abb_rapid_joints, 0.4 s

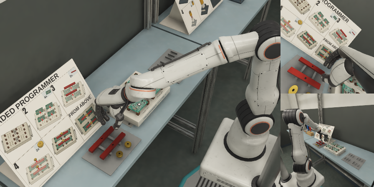R joints -35 0 117 -51 46 55, 547 253 70, 2 0 -100, 99 -10 1, 31, tips 22 40 177, 34 93 178, 9 93 177, -14 57 94, -30 55 85. Torso joints 396. Base. Camera 20 961 1121, 34 -61 -71, -88 -48 0
MoveAbsJ [-35.1,0.3,116.6,-50.9,45.8,54.6], vmax, fine, tool0;
g_MoveTo 31.2;
Set_thumb [21.7,40.3,176.5];
Set_index [33.7,92.9,178.2];
Set_middle [8.7,92.8,177.5];
Set_ring [-14.1,57.1,94.0];
Set_little [-30.4,55.4,84.8];
Set_torso [395.8];
Set_base [0.0,0.0,0.0];

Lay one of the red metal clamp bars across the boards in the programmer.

MoveAbsJ [-35.1,1.9,118.5,-53.0,42.6,59.4], vmax, fine, tool0;
g_MoveTo 31.1;
Set_thumb [21.5,40.2,176.5];
Set_index [33.7,92.1,178.2];
Set_middle [8.8,93.3,177.4];
Set_ring [-14.3,57.5,93.3];
Set_little [-29.5,55.5,84.8];
Set_base [0.2,0.2,0.0];
